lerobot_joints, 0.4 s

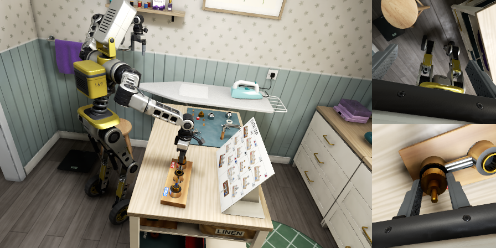R joints 76 136 -100 93 -80 70 15, 31 -651 89, 0 0 -100, -87 -49 0, 39. L joints 133 37 -102 101 126 -98 63, 378 143 358, 0 0 -100, 0 -100 0, 110. Torso joints 444. Base. Camera -678 -1207 852, 66 52 -53, 67 -73 11
{"right_j1.pos": 75.7, "right_j2.pos": 135.8, "right_j3.pos": -99.8, "right_j4.pos": 93.0, "right_j5.pos": -80.3, "right_j6.pos": 70.0, "right_j7.pos": 15.0, "right_grip.pos": 35, "left_j1.pos": 133.0, "left_j2.pos": 37.5, "left_j3.pos": -102.0, "left_j4.pos": 101.4, "left_j5.pos": 125.9, "left_j6.pos": -98.1, "left_j7.pos": 62.9, "left_grip.pos": 100, "t1.pos": 444.2, "forward.pos": 0.0, "left.pos": 0.0, "turn_left.pos": 0.0}

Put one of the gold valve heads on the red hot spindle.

{"right_j1.pos": 72.1, "right_j2.pos": 135.3, "right_j3.pos": -99.9, "right_j4.pos": 92.8, "right_j5.pos": -77.5, "right_j6.pos": 67.4, "right_j7.pos": 63.9, "right_grip.pos": 25, "left_j1.pos": 133.0, "left_j2.pos": 37.4, "left_j3.pos": -102.0, "left_j4.pos": 101.3, "left_j5.pos": 125.9, "left_j6.pos": -98.1, "left_j7.pos": 62.9, "left_grip.pos": 100, "t1.pos": 444.1, "forward.pos": 0.0, "left.pos": 0.0, "turn_left.pos": 0.0}
